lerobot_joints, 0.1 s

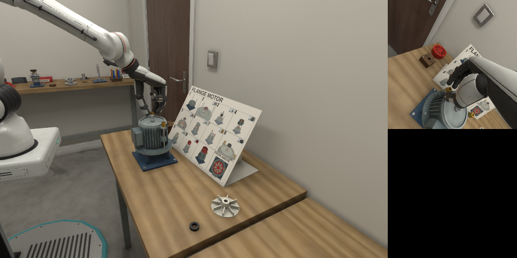R joints 7 -2 122 23 33 -66, 584 6 196, 5 -9 -99, 91 42 1, 21, tips 22 45 176, 34 88 178, 9 88 178, -14 57 94, -31 56 84. Torso joints 504. Base. Camera 459 -889 512, 30 86 -41, 95 -32 3
{"j1.pos": 6.7, "j2.pos": -2.0, "j3.pos": 122.2, "j4.pos": 23.5, "j5.pos": 32.6, "j6.pos": -65.5, "grip.pos": 16, "thumb_x.pos": 22.0, "thumb_y.pos": 45.2, "thumb_z.pos": 176.5, "index_x.pos": 33.7, "index_y.pos": 87.7, "index_z.pos": 178.0, "middle_x.pos": 8.8, "middle_y.pos": 87.8, "middle_z.pos": 177.7, "ring_x.pos": -13.9, "ring_y.pos": 57.0, "ring_z.pos": 93.9, "little_x.pos": -30.6, "little_y.pos": 55.7, "little_z.pos": 84.2, "t1.pos": 504.1, "forward.pos": 0.0, "left.pos": 0.0, "turn_left.pos": 0.0}

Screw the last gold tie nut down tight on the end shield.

{"j1.pos": 7.1, "j2.pos": -1.6, "j3.pos": 122.0, "j4.pos": 24.6, "j5.pos": 33.3, "j6.pos": -67.3, "grip.pos": 16, "thumb_x.pos": 21.3, "thumb_y.pos": 44.8, "thumb_z.pos": 176.5, "index_x.pos": 33.4, "index_y.pos": 88.3, "index_z.pos": 178.0, "middle_x.pos": 8.8, "middle_y.pos": 88.3, "middle_z.pos": 178.0, "ring_x.pos": -13.9, "ring_y.pos": 57.1, "ring_z.pos": 93.4, "little_x.pos": -30.2, "little_y.pos": 56.0, "little_z.pos": 83.9, "t1.pos": 503.8, "forward.pos": -0.1, "left.pos": -0.1, "turn_left.pos": 0.0}
